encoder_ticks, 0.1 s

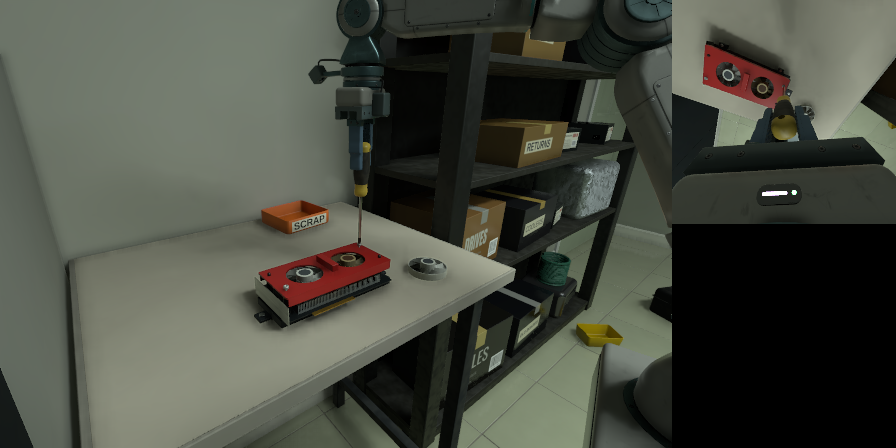R joints 27 27 49 73 -20 89 -173, 578 45 219, -1 0 -100, 22 -98 0, 30. Torso joints 340. Base. Camera 229 559 332, 58 -74 -35, -78 -62 0
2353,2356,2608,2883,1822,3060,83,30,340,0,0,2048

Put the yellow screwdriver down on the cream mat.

2351,2355,2608,2881,1820,3063,84,0,340,0,0,2048
